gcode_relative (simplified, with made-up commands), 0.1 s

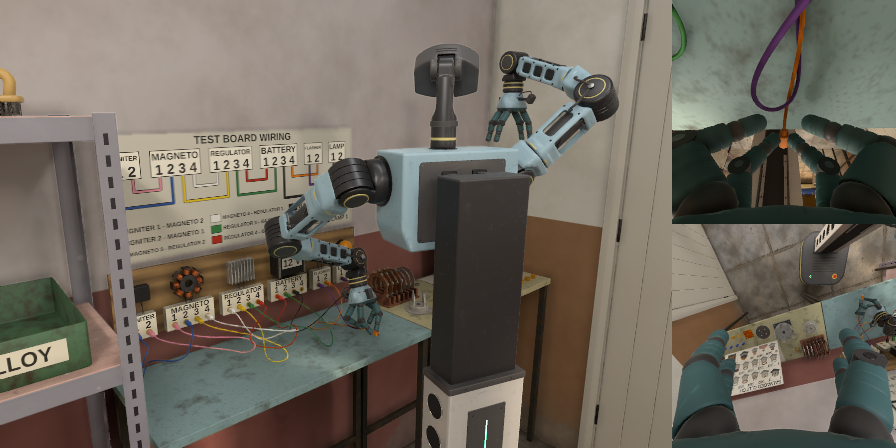R 266 -395 624, 0 0 -100, 0 100 0, 112, tips 19 -66 131, 19 66 131, -19 66 131, -19 -66 131. L 305 70 49, -33 -10 -94, 28 -96 1, 29, tips 19 23 109, 19 -23 109, -19 -11 133, -19 11 133. Base. Camera -946 686 692, 90 -37 -22, -38 -93 -1

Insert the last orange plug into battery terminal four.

T1 G91 G1 X-0.2 Y0.4 Z0.1
T2 G91 G1 X1.9 Y3.9 Z9.8 A0.4 B0.3 C6.3 S29.9
